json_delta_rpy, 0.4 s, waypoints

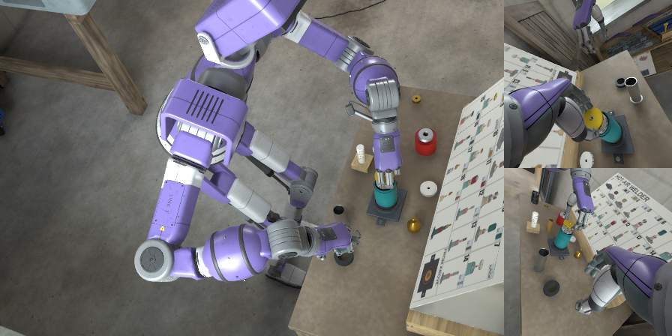R 382 -293 183, 1 0 -100, 71 71 0, 58, tips 15 10 124, 24 84 126, 6 83 125, -10 40 66. L 435 -53 157, 0 0 -100, -34 94 0, 39, tips 15 -17 124, 24 -71 125, 6 -70 125, -10 -43 56. Base. Camera 709 -817 1527, -38 42 -82, 91 35 -23

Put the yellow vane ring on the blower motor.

{"right": {"position": {"x": 0.1, "y": -0.1, "z": -0.1}, "rotation": {"roll": 0.1, "pitch": 0.0, "yaw": 0.4}, "thumb": {"thumb_x": 0.1, "thumb_y": 0.1, "thumb_z": 0.0}, "index": {"index_x": 0.0, "index_y": 0.2, "index_z": 0.0}, "middle": {"middle_x": 0.0, "middle_y": 0.1, "middle_z": 0.0}, "ring": {"ring_x": 0.0, "ring_y": -0.2, "ring_z": -0.7}}, "left": {"position": {"x": 0.1, "y": -0.1, "z": -15.0}, "rotation": {"roll": -0.4, "pitch": 0.3, "yaw": 0.0}, "grip": 0.25, "thumb": {"thumb_x": 0.3, "thumb_y": -9.3, "thumb_z": -1.2}, "index": {"index_x": -0.2, "index_y": 5.1, "index_z": -0.8}, "middle": {"middle_x": 0.0, "middle_y": 4.2, "middle_z": -1.2}, "ring": {"ring_x": 0.0, "ring_y": 0.8, "ring_z": 0.5}}, "base": {"forward": 0.4, "left": -0.7, "turn_left": 0.0}}
